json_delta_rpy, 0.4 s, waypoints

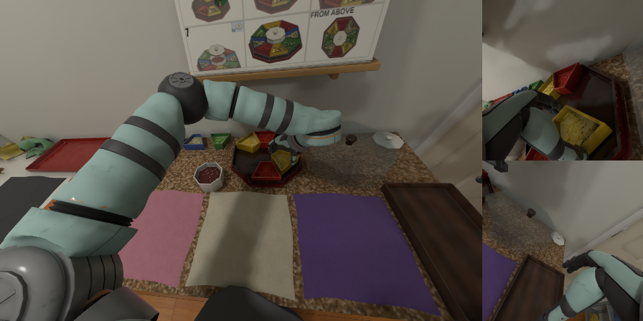R 480 -271 975, 0 0 -100, 100 0 0, 81, tips 13 -10 103, 18 89 104, 3 89 105. L 572 105 855, -1 0 -100, -42 -91 1, 64, tips 14 -2 105, 18 -78 106, 3 -78 105. Base. Head 26 36. Camera 200 37 1263, 57 36 -74, 42 -90 -11

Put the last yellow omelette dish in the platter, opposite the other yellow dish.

{"right": {"position": {"x": 0.0, "y": 0.3, "z": 0.1}, "rotation": {"roll": -0.1, "pitch": -0.1, "yaw": 0.0}}, "left": {"position": {"x": -10.9, "y": -5.1, "z": -2.0}, "grip": 0.61, "thumb": {"thumb_x": -1.0, "thumb_y": -13.0, "thumb_z": 0.0}, "index": {"index_x": -0.7, "index_y": 9.1, "index_z": 0.0}, "middle": {"middle_x": 0.1, "middle_y": 4.7, "middle_z": -0.1}}}
